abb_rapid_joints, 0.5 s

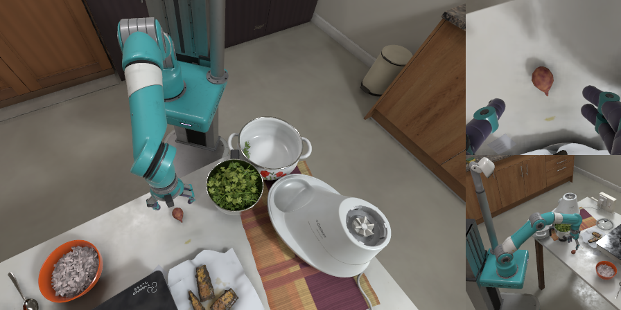R joints -26 45 67 -23 82 -121, 496 211 92, -1 -1 -100, -55 83 0, 69, tips 0 -42 122, 10 42 123, -10 42 123. Torso joints 535. Camera 680 391 705, -51 -9 -85, -25 97 5
MoveAbsJ [-25.9,44.6,67.1,-23.5,81.6,-120.9], vmax, fine, tool0;
g_MoveTo 69.4;
Set_thumb [0.0,-42.2,122.2];
Set_index [9.7,41.5,123.5];
Set_middle [-9.7,41.5,123.5];
Set_torso [535.2];

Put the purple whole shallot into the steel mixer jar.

MoveAbsJ [-25.8,44.8,68.4,-22.5,78.7,-120.5], vmax, fine, tool0;
g_MoveTo 68.7;
Set_thumb [0.0,-40.2,122.2];
Set_index [9.7,41.9,123.5];
Set_middle [-9.7,41.9,123.5];
